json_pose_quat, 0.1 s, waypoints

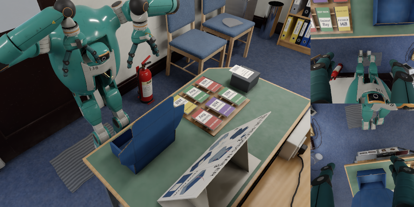R 333 -161 312, 0 0 -100, 0 100 0, 126, tips 0 -75 146, 12 74 147, -12 74 147. L 431 82 287, 0 0 -100, 0 -100 0, 126, tips 0 75 145, 12 -74 147, -12 -74 147. Base. Camera 1159 -429 847, -57 45 -69, 64 77 -4
{"right": {"position": [0.333, -0.161, 0.312], "rotation": [0.001, 0.000, 1.000, 0.000], "gripper": 0.126, "thumb": [0.000, -0.075, 0.146], "index": [0.012, 0.074, 0.147], "middle": [-0.012, 0.074, 0.147]}, "left": {"position": [0.431, 0.082, 0.287], "rotation": [0.000, 1.000, 0.000, -0.002], "gripper": 0.126, "thumb": [0.000, 0.075, 0.145], "index": [0.012, -0.074, 0.147], "middle": [-0.012, -0.074, 0.147]}, "base": [0.000, 0.000, 0.000]}

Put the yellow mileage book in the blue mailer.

{"right": {"position": [0.334, -0.162, 0.312], "rotation": [0.000, 0.000, 1.000, 0.000]}, "left": {"position": [0.432, 0.081, 0.287], "rotation": [0.000, 1.000, 0.000, 0.000]}, "base": [0.011, -0.010, 0.006]}
